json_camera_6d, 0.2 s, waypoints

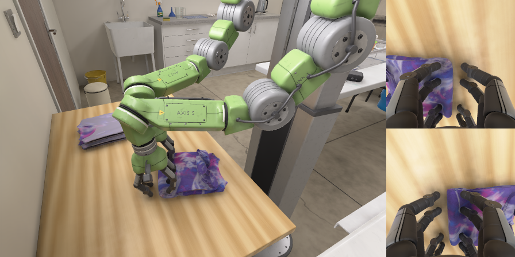R -115 105 722, 13 81 57, 98 -18 3, 38, tips 18 -27 147, 18 27 147, -18 27 147, -18 -27 147. L -100 172 624, 13 81 57, -98 18 -2, 38, tips 19 27 147, 18 -27 147, -18 -27 147, -18 28 146. Base. Camera 518, 1 -82 -57
{"right": {"position": [-0.115, 0.105, 0.722], "rotation": [-0.124, -0.559, 0.820, 0.983, -0.180, 0.026], "gripper": 0.038, "thumb": [0.018, -0.027, 0.147], "index": [0.018, 0.027, 0.147], "middle": [-0.018, 0.027, 0.147], "ring": [-0.018, -0.027, 0.147]}, "left": {"position": [-0.100, 0.172, 0.624], "rotation": [0.121, 0.562, -0.819, -0.983, 0.180, -0.022], "gripper": 0.038, "thumb": [0.019, 0.027, 0.147], "index": [0.018, -0.027, 0.147], "middle": [-0.018, -0.027, 0.147], "ring": [-0.018, 0.028, 0.146]}, "base": [0.000, 0.000, 0.000]}

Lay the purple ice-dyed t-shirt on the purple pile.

{"right": {"position": [-0.115, 0.107, 0.724], "rotation": [-0.124, -0.558, 0.820, 0.984, -0.178, 0.027], "gripper": 0.038, "thumb": [0.018, -0.027, 0.147], "index": [0.018, 0.027, 0.147], "middle": [-0.018, 0.027, 0.147], "ring": [-0.018, -0.027, 0.147]}, "left": {"position": [-0.100, 0.175, 0.626], "rotation": [0.121, 0.562, -0.818, -0.984, 0.179, -0.023], "gripper": 0.038, "thumb": [0.019, 0.027, 0.147], "index": [0.018, -0.027, 0.146], "middle": [-0.018, -0.028, 0.147], "ring": [-0.018, 0.028, 0.147]}, "base": [0.000, 0.000, 0.000]}
